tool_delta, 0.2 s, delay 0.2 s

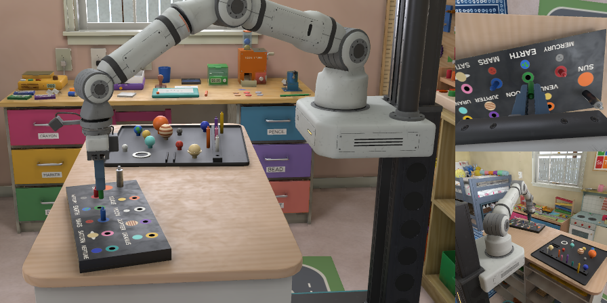R -286 470 1255, 1 100 0, -21 0 98, 9. Base. Camera 553, 0 30 95, 100 -1 0

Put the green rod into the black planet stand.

R506494510500501500491 B500500500
